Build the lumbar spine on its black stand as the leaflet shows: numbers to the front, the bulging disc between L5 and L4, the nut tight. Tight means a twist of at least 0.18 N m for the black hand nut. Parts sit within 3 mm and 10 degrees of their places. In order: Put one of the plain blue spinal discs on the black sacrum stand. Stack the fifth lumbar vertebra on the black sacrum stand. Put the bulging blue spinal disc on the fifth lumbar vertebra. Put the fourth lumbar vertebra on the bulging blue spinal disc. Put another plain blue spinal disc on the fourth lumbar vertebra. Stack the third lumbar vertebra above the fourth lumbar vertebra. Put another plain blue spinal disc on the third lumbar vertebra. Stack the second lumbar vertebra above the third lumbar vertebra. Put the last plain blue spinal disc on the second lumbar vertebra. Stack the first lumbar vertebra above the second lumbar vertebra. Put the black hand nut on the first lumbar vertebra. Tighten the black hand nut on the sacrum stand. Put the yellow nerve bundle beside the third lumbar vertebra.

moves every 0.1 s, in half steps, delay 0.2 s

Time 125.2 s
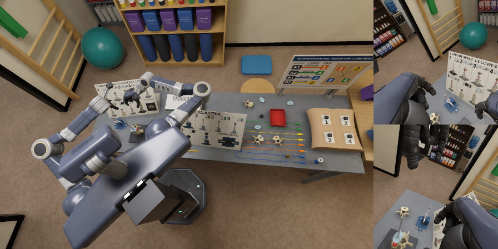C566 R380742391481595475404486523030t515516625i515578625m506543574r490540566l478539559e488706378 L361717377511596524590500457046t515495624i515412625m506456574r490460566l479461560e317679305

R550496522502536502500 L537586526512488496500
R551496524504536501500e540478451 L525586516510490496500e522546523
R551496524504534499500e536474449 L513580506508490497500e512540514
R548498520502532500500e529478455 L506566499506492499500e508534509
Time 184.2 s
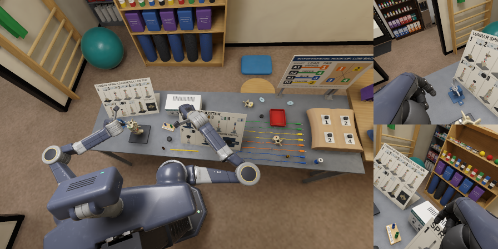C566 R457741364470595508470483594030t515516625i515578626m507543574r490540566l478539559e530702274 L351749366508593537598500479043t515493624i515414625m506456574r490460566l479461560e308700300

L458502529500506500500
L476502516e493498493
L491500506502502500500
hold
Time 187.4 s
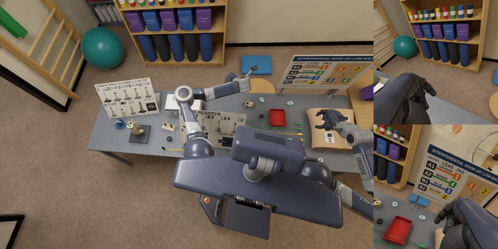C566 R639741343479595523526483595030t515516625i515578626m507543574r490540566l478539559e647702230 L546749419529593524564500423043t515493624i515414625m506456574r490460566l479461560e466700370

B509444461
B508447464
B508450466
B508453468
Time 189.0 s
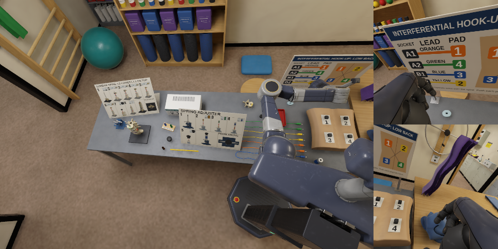C566 R719741294487595528553483583030t515516625i515578626m507543574r490540566l478539559e696702181 L652749394535593515539500408043t515493624i515414625m506456574r490460566l479461560e566700369

hold
hold
hold
hold
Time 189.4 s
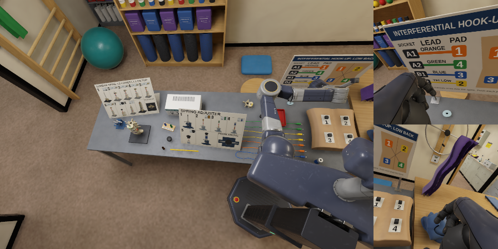C566 R719741294487595528553483583030t515516625i515578626m507543574r490540566l478539559e696702181 L651749394535593515539500408043t515493624i515414625m506456574r490460566l479461560e566700369

hold
L497524505t500495500i500506500
L496554511
L497580519t500495500i500505500e502540500
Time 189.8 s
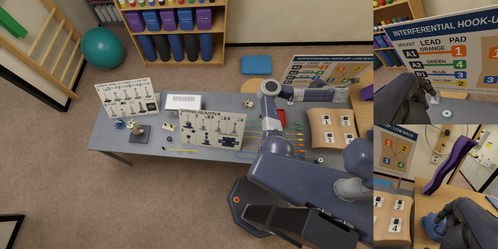C566 R719741294487595528553483583030t515516625i515578626m507543574r490540566l478539559e696702181 L651749394535593515539500408043t515493624i515414625m506456574r490460566l479461560e566700369

L496596523t500496500i500503500e502548498
L496604523e503554495
L494604523t500499500i500502500e503554493
L486602527500504500500t501494500i501508500m500500499r500500499l500500499e495550493
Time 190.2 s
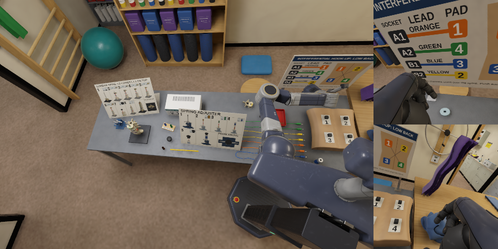C566 R719741294487595528553483583030t515516625i515578626m507543574r490540566l478539559e696702181 L651768399534593514539500408034t515487624i515421625m506456574r490460566l479461560e566708369

L479600530500508500500t500499500i500502500m500500501r499500500e487546492
L468598530502514500500i500498500m500500501l500501500e474544492
L462594529502520500500r500500501l500500501e466540491
L465582534500520498500i500498500e472534492
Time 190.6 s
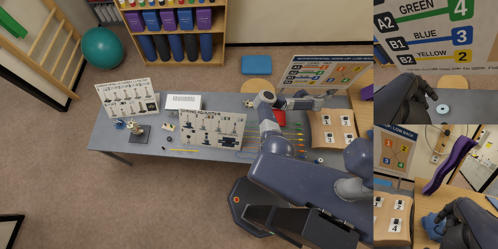C566 R719741294487595528553483583030t515516625i515578626m507543574r490540566l478539559e696702181 L648792405535593513534500406028t515484624i515425625m506456574r490460565l479461559e566719367

L472568539500518498500e483528493
L479550534500514500500
L486532525500510500500
L492514512
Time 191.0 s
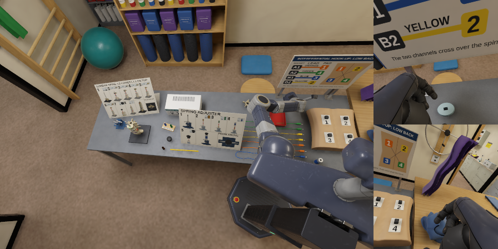C566 R718741294487595528553483583030t515516625i515578626m507543574r490540566l478539559e696702181 L642809413537593507520500402031t515485624i515422625m506456575r490460566l478461560e560727366

hold
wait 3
L500498500
hold
L500500498
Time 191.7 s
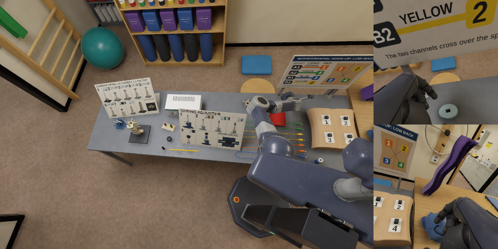C566 R719741294487595528553483583030t515516625i515578626m507543574r490540566l478539559e696702181 L641812415537593506517500402031t515485624i515422625m506456575r490460566l478461560e559729365

hold
hold
L502504502
L505510507e519502495
L510518511500502500500e527506491
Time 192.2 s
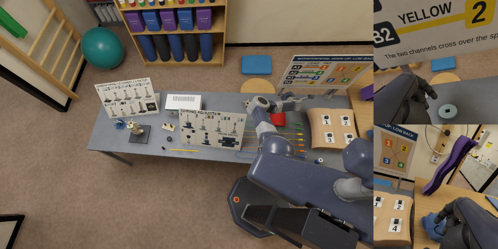C566 R719741294487595528553483583030t515516625i515578626m507543574r490540566l478539559e696702181 L641812415537593506517500402031t515485624i515422625m506456575r490460566l478461560e560729365

L510524511e529512491
L507528507
L505526507502500500500
L503524504
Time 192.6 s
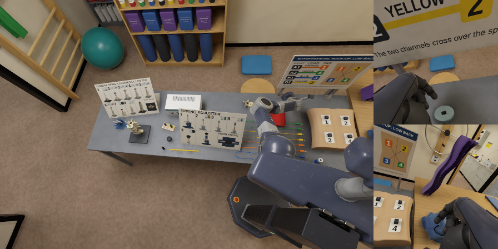C566 R719741294487595528553483583030t515516625i515578626m507543574r490540566l478539559e696702181 L643817417537593506517499401031t515485624i515422625m506456575r490460566l478461560e565731363

L500520500
L498514498
L498510498
hold
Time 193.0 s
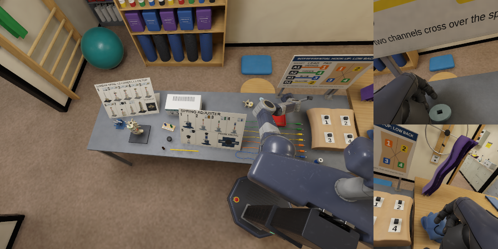C566 R719741294487595528553483583030t515516625i515578626m507543574r490540566l478539559e696702181 L645822418537593506516500401031t515485624i515422625m506456575r490460566l478461560e568735361

Lt500499500
hold
hold
Lt500495500i500505500
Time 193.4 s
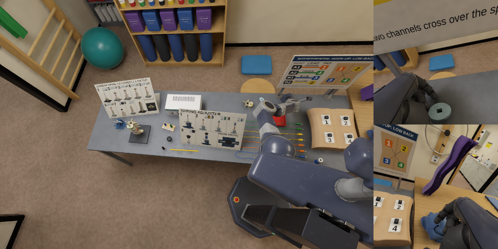C566 R719741294487595528553483583030t515516625i515578626m507543574r490540566l478539559e696702181 L644823418537593506517500401032t515486624i515422625m506456575r490460566l478461560e569735361

L498500498
Li500505500
Lt500496500i500505500
Lt500496500i500505500
Lt500496500i500505500
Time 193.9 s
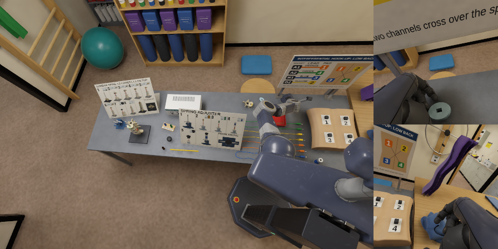C566 R719741294487595528553483583030t515516625i515578626m507543574r490540566l478539559e696702181 L645823418537593506516500401027t515483624i515426625m506456575r490460566l478461560e568735361

Lt500495500i500505500
Lt499495500i500505500
Lt499495500i500505500
Lt499495500i500505500
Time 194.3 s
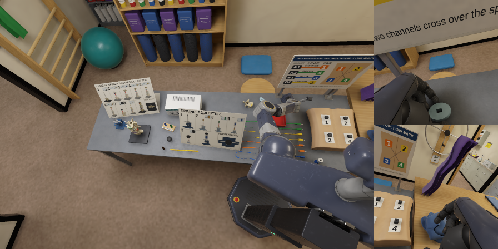C566 R719741294487595528553483583030t515516625i515578626m507543574r490540566l478539559e696702181 L645823418537593506516500401021t516480625i515432625m506456575r490460566l478461560e568735361

Lt499497499i500502499l500500499
Lt500492498i501506498m500500498r500500498l500500498
Lt500490498i501508498m500500497r500500497l501500497
Li501508498m500500497r500500497
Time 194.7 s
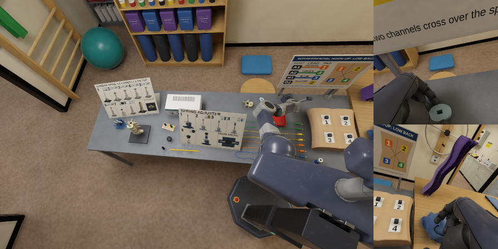C566 R719741294487595528553483583030t515516625i515578626m507543574r490540566l478539559e696702181 L645823418537593506516500401018t516479625i515435626m506456575r490460566l478461560e568735361

L498498500m500500497r500500497l501499497
L498490500i501508498m500500497r500500497
L498480498i501507498m500500497r500500497l501500498
L495462495t499494499i500504499m500500497r500500497l500500498e484476513
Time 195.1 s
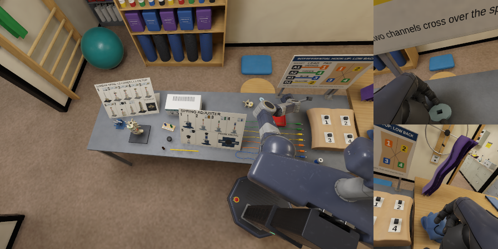C566 R719741294487595528553483583030t515516625i515578626m507543574r490540566l478539559e696702181 L645823418537593506517500401017t516478624i515436625m506456571r490460563l479461557e569735361

L494448489t499495499m500500497r500499498e479466518
L493432481t500495499l500499499
L491418471m499500500r500499500
L488408465t501493499i501506499e458450517
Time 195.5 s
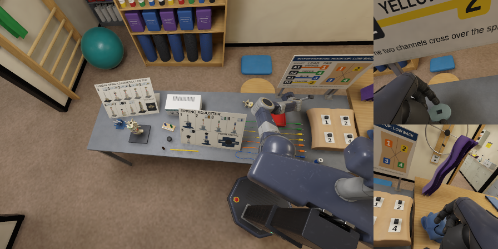C566 R719741294487595528553483583030t515516625i515578626m507543574r490540566l478539559e696702181 L644816417537593507517500401017t515478624i515435625m507456567r490460559l479460554e565730364

L486402462i501507498m500500499e458442515
L485400458t501492499i501508498r499499499e465444512
L487400458t501491499i501509498m500499498r499499498l500499499e465444508
L487400458m500499498l500499498e470446505
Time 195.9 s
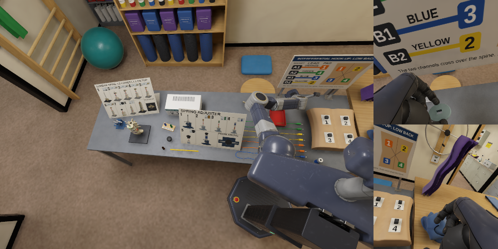C566 R719741294487595528553483583030t515516625i515578626m507543574r490540566l478539559e696702181 L642796410537593507517501401017t515478624i515435626m506456567r490459559l479459554e555720367

L487400458t500490498m500499498r500499498e474446502
L489400457m500500498r500499498e478442502
Re504504501 L487400458e482442499
L483400460e479444495
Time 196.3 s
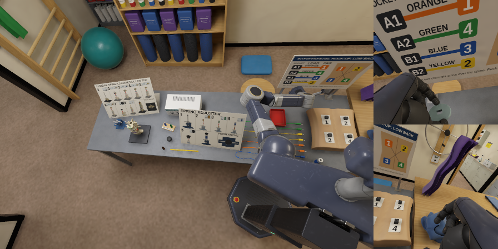C566 R719741294487595528553483583030t515516625i515578626m507543574r490540566l478539559e696701181 L639774401537593507517501401017t516477625i515436626m506455564r490458557l478458552e548708369

L477404469e474446492
L454428502498502500500e449460484
L431454538498504500500e425478476
L423478559500514500500e412496468
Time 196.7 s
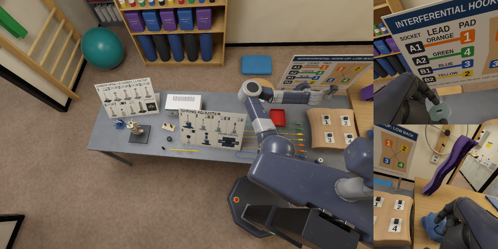C566 R719741294487595528553483583030t515516625i515578626m507543574r490540566l478539559e696702181 L635752393537593507517501401017t516477625i515436626m506455563r490457556l478458551e543695368

L426492565500524498500t500494499i501506498e415506463
L440500555498530498500t500496499i501505498m500500502r500500501l500501501e432510467
L454500542500536500500i501505499m500501503r500501503l500501502
L463498535502538500500m500501504
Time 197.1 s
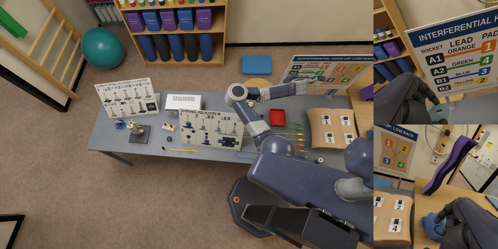C566 R718741294487595528553483583030t515516625i515578626m507543574r490540566l478539559e696702181 L620746404537593502507500400017t516477625i515435626m506455563r490457556l478458551e525693361

L466498530502538500500l501500502
L468498530502538500500
L471500531500536500500
L471504535500536500500
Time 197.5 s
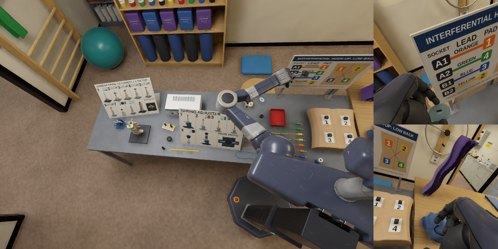C566 R719741294487595528553483583030t515516625i515578626m507543574r490540566l478539559e696702181 L611746412537593492479500402017t515478624i515435626m506456567r490458559l478459554e515697356

L474508537502538500500
L475512543502538502500
L475514547500538502500t501494499r500500501
L480516548500534500500t501493499i501507498r500500501
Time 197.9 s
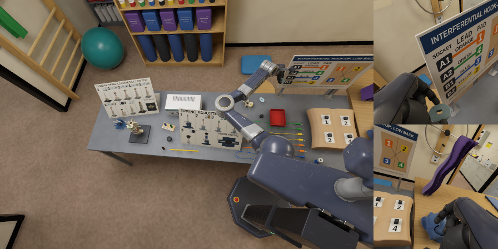C566 R718741294487595528553483583030t515516625i515578626m507543574r490540566l478539559e696702181 L605747420534592482452500412017t515478624i515435626m506456567r490458559l479459554e515706356

L485516545502528500500t501492499m500499499r500500499l500500499
L487514535502522502500i501508498m500499498r500499498
L492510524502516502500t501491498i501509497m500499498r500499497l500500498
L496504511m500500498l500499498
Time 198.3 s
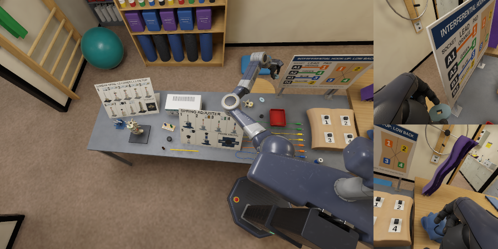C566 R718741294487595528553483583030t515516625i515578626m507543574r490540566l478539559e696702181 L601751431528592474432500427017t516478624i516436625m506456567r490458560l479459554e525712361

Lt501492498i501507498m500500498e507494505
L498498498500500500500t500494499i500504499m500500499
Lt500495499m500500502r500501501l501501501
Lm500501503r500501502l501501502
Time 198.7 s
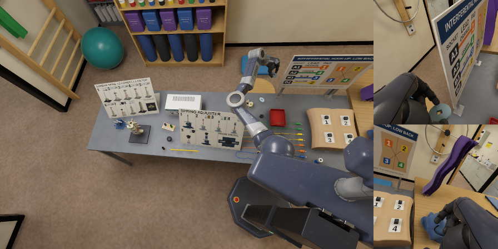C566 R718741294487595528553483583030t515516625i515578626m507543574r490540566l478539559e696702181 L600753434525593473427500432017t516478624i515436625m506455564r490458557l478458552e530712363

Lm500501503r500501503
B499504505
B498512514
B496521524
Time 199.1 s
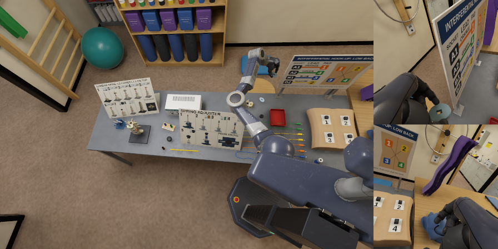C566 R718741294487595528553483583030t515516625i515578626m507543574r490540566l478539559e696702181 L600753434525593472427500432017t516478624i515435625m507456566r490459559l479459553e531712363

B494529533
B493537542
L492500499 B491544550
B489550556
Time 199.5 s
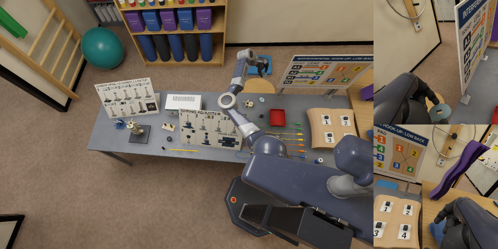C566 R708741306484595527547483587030t515516625i515578626m507543574r490540566l478539559e692702191 L580752437527593474431500427017t516478624i515435625m507457567r490459560l479459554e515712362

B488554562
B487558567
B485562571
B485564574
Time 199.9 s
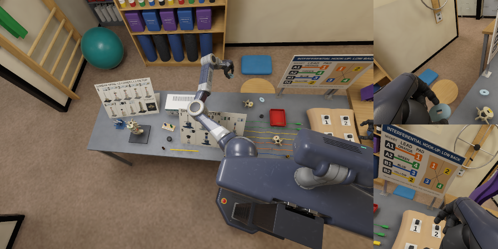C566 R675741332480595524531483593030t515516625i515578626m507543574r490540566l478539559e680702216 L526753439531593479445500417017t516478624i515435625m507457567r490459560l479459554e475712354

B485564575
B485564574
Lt499495499m500500501l500501501 B485563573
B485560570
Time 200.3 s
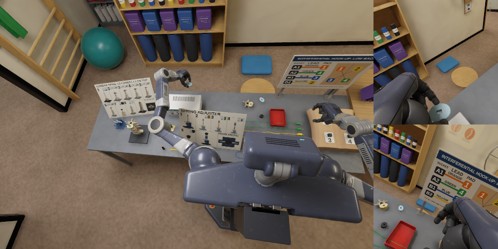C566 R626741357476595519509483598030t515516625i515578626m507543574r490540566l478539559e657702245 L457753428535593487465500406017t516478624i515435625m507457567r490459560l479459554e427712333

B487556565
B488552560
B490547554
B492540546
